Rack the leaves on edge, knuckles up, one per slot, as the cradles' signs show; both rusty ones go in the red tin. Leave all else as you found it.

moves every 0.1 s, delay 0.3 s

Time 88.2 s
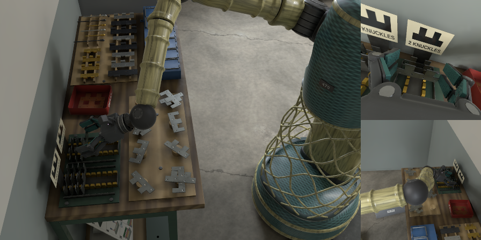C548 R417743445409541492491501600099e498660551

R498510500
R500509500
R501507500
R501508500
R500509500
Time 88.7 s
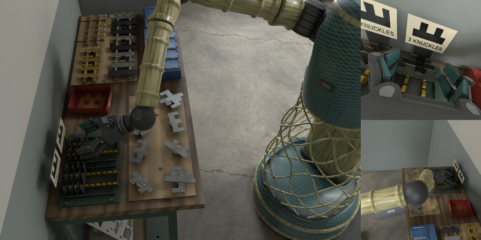C548 R416747445409540490489500599099e498661550

R500508500
R500503500
hold
hold
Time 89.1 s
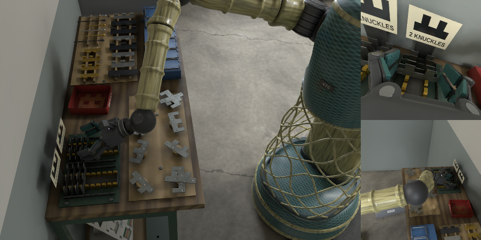C548 R417750445409541491489500599099e497663549

R500500499500500500510
R500500499500500500507
hold
hold
